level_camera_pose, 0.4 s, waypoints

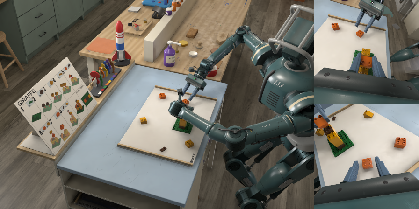R 185 1167 1564, -53 67 -52, -70 0 71, 48. L 161 1111 1370, 27 63 73, 94 0 -35, 31. Base. Camera 1221, 1 62 79, 100 -2 0
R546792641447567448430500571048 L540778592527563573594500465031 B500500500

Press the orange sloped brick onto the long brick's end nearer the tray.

L543778600526563573594499467000
